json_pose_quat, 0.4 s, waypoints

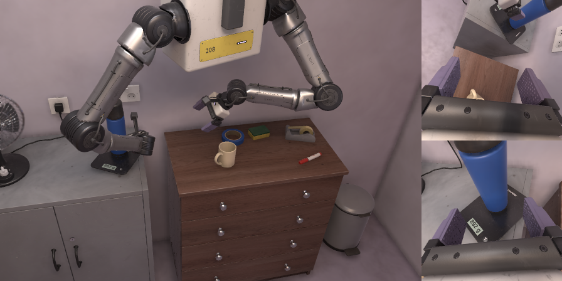R -195 -265 215, -91 -3 -41, -4 100 -1, 94. L -1 -28 350, -41 -57 -71, -91 19 37, 94. Base. Camera 1076 -729 1227, -65 45 -61, 54 84 4
{"right": {"position": [-0.195, -0.265, 0.215], "rotation": [0.544, 0.014, -0.839, 0.012], "gripper": 0.094}, "left": {"position": [-0.001, -0.028, 0.350], "rotation": [0.373, 0.632, -0.675, 0.076], "gripper": 0.094}, "base": [0.000, 0.000, 0.000]}

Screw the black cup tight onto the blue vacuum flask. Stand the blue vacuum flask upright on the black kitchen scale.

{"right": {"position": [-0.193, -0.265, 0.217], "rotation": [0.538, 0.014, -0.843, 0.011]}}
